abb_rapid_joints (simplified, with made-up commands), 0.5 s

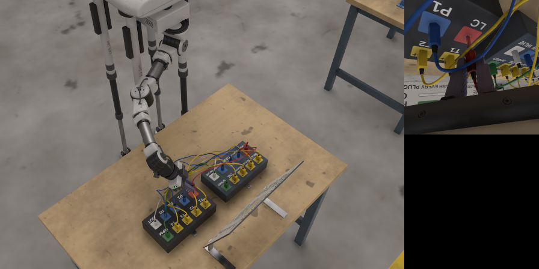R joints 72 84 -84 47 -63 78 107, 792 -416 116, 42 43 -80, -71 71 1, 14. Torso joints 672. Base. Camera 1512 -1082 1649, -45 45 -77, 70 72 1
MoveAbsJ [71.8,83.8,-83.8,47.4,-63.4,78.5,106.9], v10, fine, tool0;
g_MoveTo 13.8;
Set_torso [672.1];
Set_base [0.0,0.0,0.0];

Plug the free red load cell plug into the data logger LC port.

MoveAbsJ [71.5,83.5,-84.3,47.0,-63.8,78.1,106.6], v20, fine, tool0;
g_MoveTo 0.0;
Set_base [0.1,-0.2,0.0];
